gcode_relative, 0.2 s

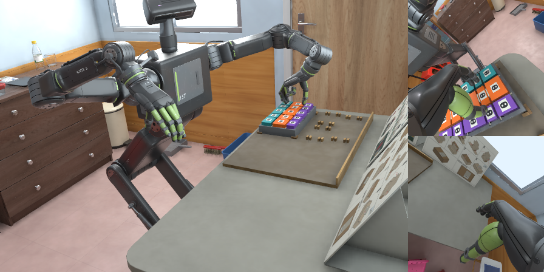R 377 -441 251, 0 0 -100, 100 0 0, 96, tips 15 -12 123, 21 106 124, 4 106 125, -13 107 122, -28 104 102. L 392 293 84, 1 -1 -100, 99 10 1, 55, tips 15 -12 124, 24 -82 125, 7 -82 125, -10 -41 59, -22 -41 53. Camera 1075 -1122 658, -58 70 -41, 79 60 -10

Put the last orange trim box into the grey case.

T1 G91 G1 X0.3 Y0.2 Z0.0
T2 G91 G1 X-3.4 Y3.7 Z32.2 A0.0 B0.0 C0.0 S69.7
T2 M100 (thumb) 0.0 3.3 0.0
T2 M100 (index) 0.0 -3.3 0.0
T2 M100 (middle) 0.0 -3.8 0.0
T2 M100 (ring) 0.0 0.2 1.8
T2 M100 (little) -0.1 0.4 1.1
